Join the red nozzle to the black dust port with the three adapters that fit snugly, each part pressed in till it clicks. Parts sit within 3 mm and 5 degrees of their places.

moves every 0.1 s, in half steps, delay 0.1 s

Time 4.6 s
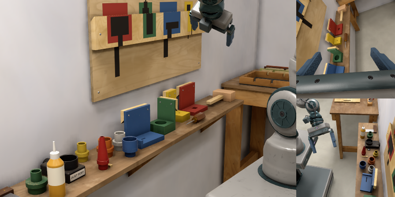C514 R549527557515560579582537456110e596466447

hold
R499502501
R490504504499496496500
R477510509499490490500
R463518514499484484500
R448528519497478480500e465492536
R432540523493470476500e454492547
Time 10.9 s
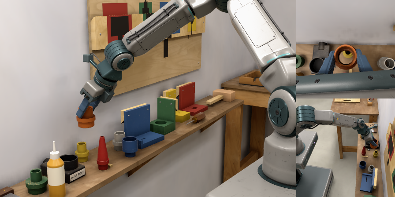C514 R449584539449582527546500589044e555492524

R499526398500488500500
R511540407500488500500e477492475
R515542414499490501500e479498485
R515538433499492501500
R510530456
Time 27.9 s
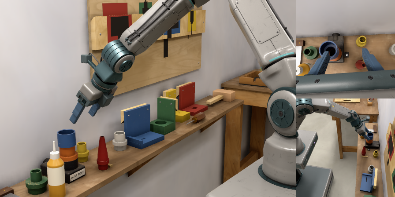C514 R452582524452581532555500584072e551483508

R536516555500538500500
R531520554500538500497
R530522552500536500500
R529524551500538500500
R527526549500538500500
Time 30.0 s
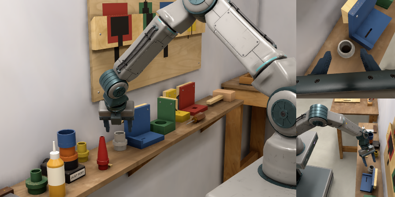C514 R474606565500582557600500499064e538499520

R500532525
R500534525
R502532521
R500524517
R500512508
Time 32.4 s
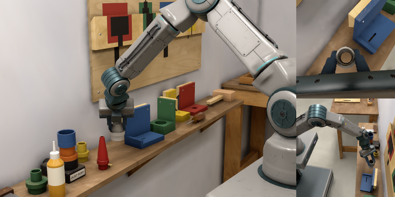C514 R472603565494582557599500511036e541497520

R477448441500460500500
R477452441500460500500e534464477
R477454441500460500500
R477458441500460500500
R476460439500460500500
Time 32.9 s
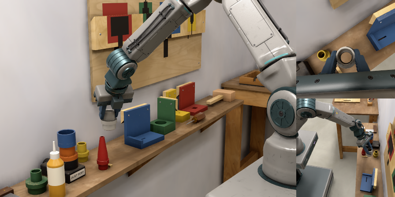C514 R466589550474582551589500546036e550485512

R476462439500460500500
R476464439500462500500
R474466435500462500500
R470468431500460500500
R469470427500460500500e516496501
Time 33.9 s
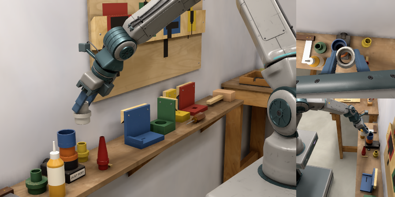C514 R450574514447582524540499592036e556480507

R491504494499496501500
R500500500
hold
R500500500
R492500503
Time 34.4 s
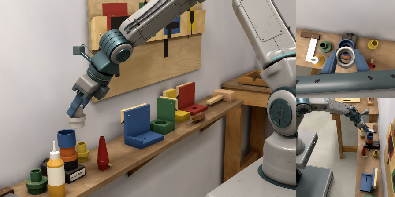C514 R448575512446581520535500594036e554481508

R480502509
R472506511
R469508514
R472510514501500499500
R476512510
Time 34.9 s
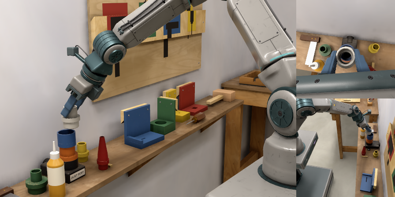C514 R443576514446582520535500594036e550484511

R486516506
R496518501
R500520500
R500522500
R500526500
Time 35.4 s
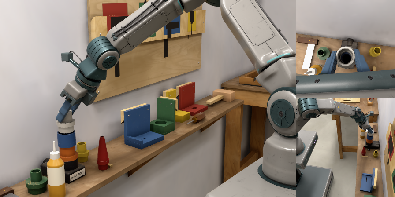C514 R439580515446582521535499594036e546488512

R500528500
R500518500
hold
R500504500
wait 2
R500508500
R500514500
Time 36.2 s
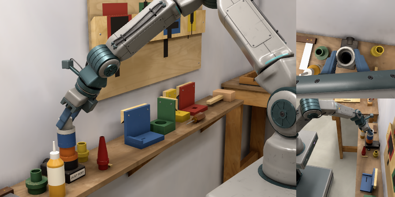C514 R439585515446582521535500594036e544489513

R500518500
R500524500499500499500
R500528500
R500534500
R500538500
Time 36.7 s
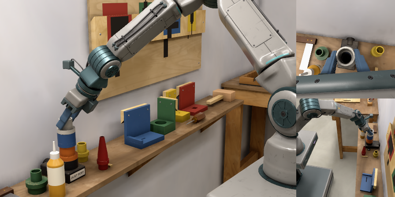C514 R439585515445581521535500594036e543489512

R497502500500500500500
R499502501500500497500
hold
hold
hold
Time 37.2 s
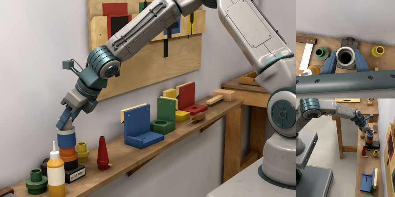C514 R439585515445581521535500594036e544489512

hold
R501500499500500497500
R503498500
R503500500
hold
R501502499
hold
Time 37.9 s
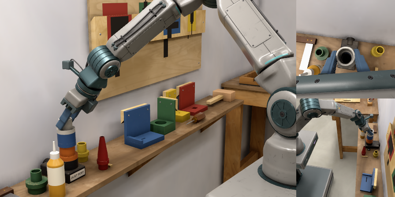C514 R439585515445581521535500594036e544489512

hold
R501502499500500497526
hold
hold
R501500501499500499500
hold
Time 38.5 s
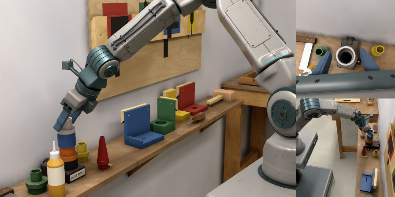C514 R439585515446582521535500594062e544489512

hold
hold
R508482497
R524466498
R554464505500504500500
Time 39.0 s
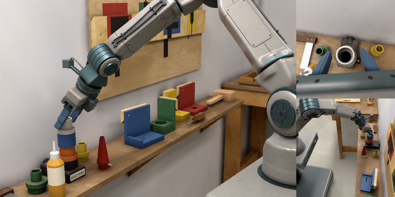C514 R440583515446582520535500594062e545488512

R579480517500508500497
R588512528500512500500
R585544534500514500500e527476479
R574566536499516499500e507494496
R562570536499516499500e497510517
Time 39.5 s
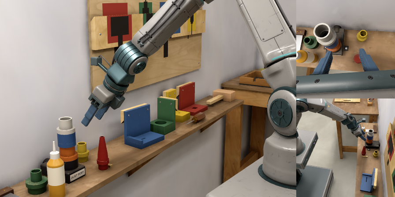C514 R460585521448582525544500590059e556479506

R544562529500512500500
R526548520500508500500
R511526508
R503508503
hold
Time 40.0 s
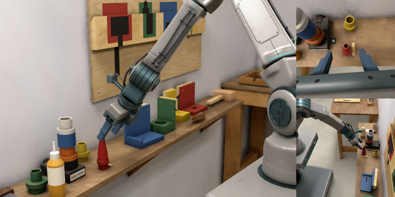C514 R469597526450582529551500586059e555483512

hold
R494516503
R490532507
R486548511
R485552513
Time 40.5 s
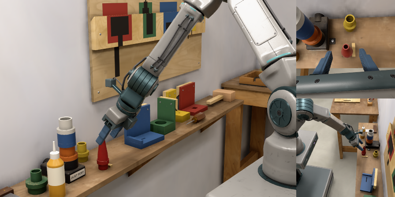C514 R467602527451582529551500586059e554486515

R483556511
R484554510
R489542509
R492528506
R494514503
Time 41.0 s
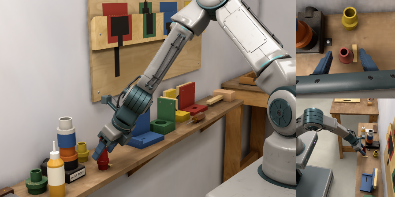C514 R463614530451582529551500586059e547498525

hold
R500500500
hold
R500500500500500500460
R500500500500500500460
R500500500500500500460
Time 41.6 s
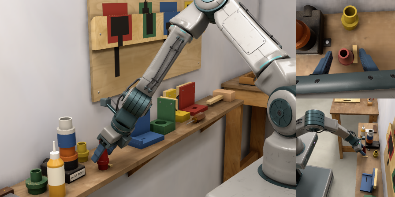C514 R463616530451582529551500586051e546500527

R500500500500500500490
R500500500500500500490
R500500500500500500490
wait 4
R500476497
R497448494
R493418487500496500500
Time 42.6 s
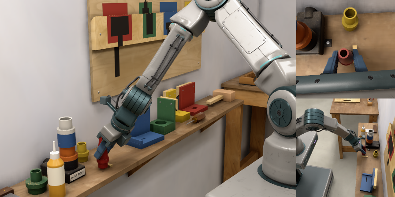C514 R463613530450582529551500586031e546498525

R489402483500492500500e525426426
R483392477503490500500e529428419
R480390472501490501500e532440428
R474392466500488500500e539458452
R472394463500488500500e541474479
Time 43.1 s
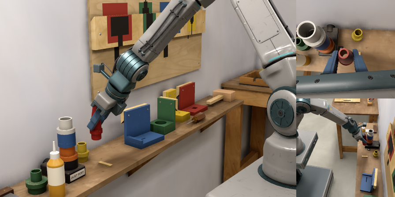C514 R459586524448581526544500590031e553481507

R466404458500488500500
R463414452500490500500
R464442456500492500500
R467470465
R479490482
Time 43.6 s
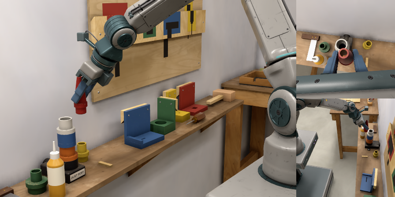C514 R450566513446581521536499593031e560477504

hold
R500500500
hold
hold
R492502503
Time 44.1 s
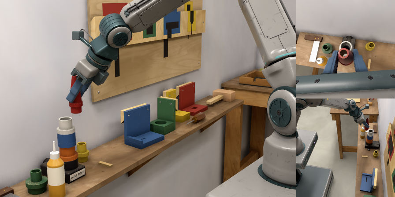C514 R448565511446581521536499593031e558477503

R480504509
R470506513
R469508514
R470510513
R475514509
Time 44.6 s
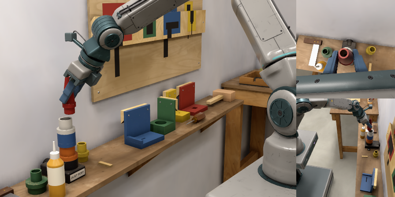C514 R442566514446582521536499593031e554480507

R486516506
R496516501
R500520500
R500524500
R500528500
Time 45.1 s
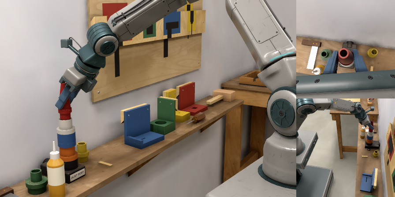C514 R439571515446581521536499593031e549483508

R500528500
R501518499
hold
hold
hold
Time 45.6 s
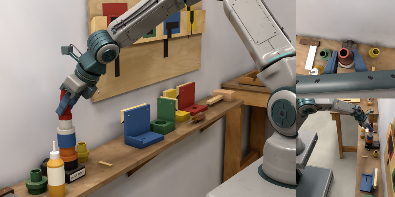C514 R439575515445581521536500593031e547484508

R500510500
R500514500
R501520501499500499500
R501524501
R501530501
R500534500
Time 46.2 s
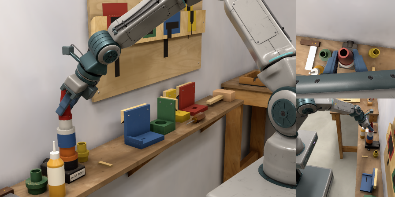C514 R439575515444580521536500593031e547484508

R500538500
R496504501500500500500
R499504501499500496500
hold
hold
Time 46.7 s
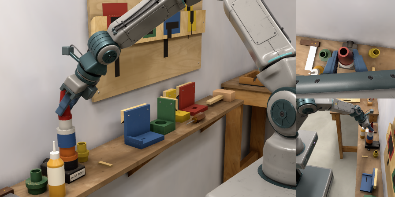C514 R439575515445581521536500593031e547484508

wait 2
R501504499
R501500499500500497500
R501498499
hold
R501500499
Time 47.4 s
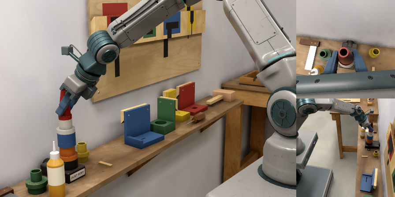C514 R439575515445581521536500593031e547484508

hold
hold
R501500499499500499526
hold
R501502501
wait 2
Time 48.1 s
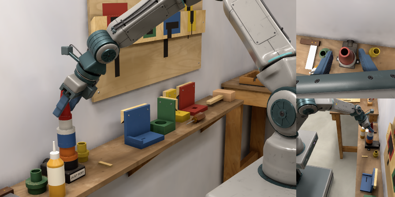C514 R439575515446581521536500593057e547484508

hold
R511482494
R527462490500500500518
R548440483
R562432474500500500539
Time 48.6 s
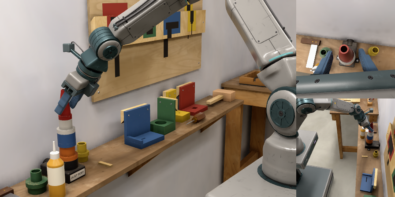C514 R442572514446581521536500593062e551482507

R571432471
R571438471500500500509
R559454477
R545470483
R523486491
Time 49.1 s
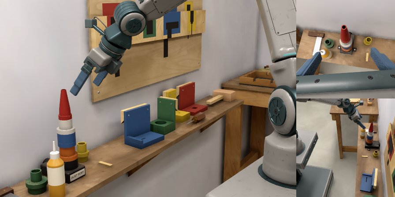C514 R458556507446581521536500593110e569470494

hold
hold
R500500500
hold
hold
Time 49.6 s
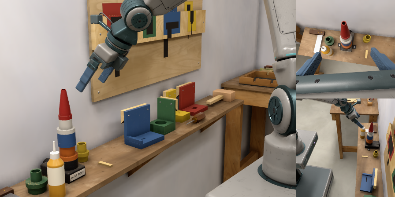C514 R461554506446581521536500593110e573469491

hold
hold
hold
hold
hold
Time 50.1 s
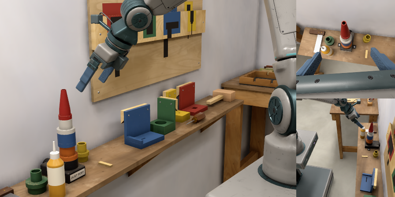C514 R461554506446581521536500593110e573469491

hold
hold
hold
hold
hold
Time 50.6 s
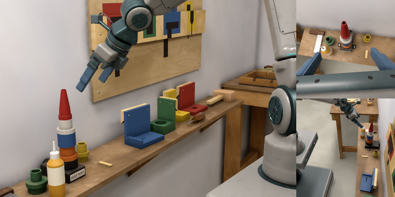C514 R461554506446581521536500593110e573469491

done
